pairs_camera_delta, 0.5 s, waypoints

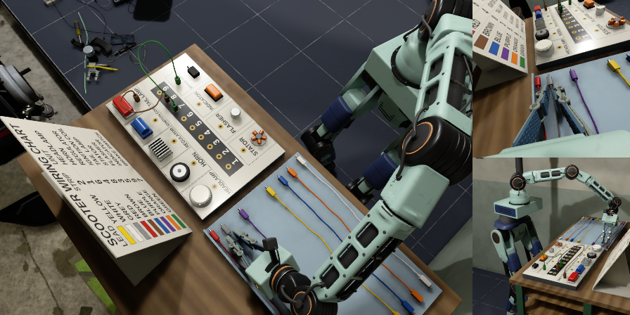R 0 206 906, -52 -25 82, 74 -60 29, 12. Base. Camera 945, 1 -41 -91

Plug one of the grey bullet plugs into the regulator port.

position x=+1 y=-8 z=-18 rotation rx=+0.0 ry=+0.1 rz=+0.0 grip=+12
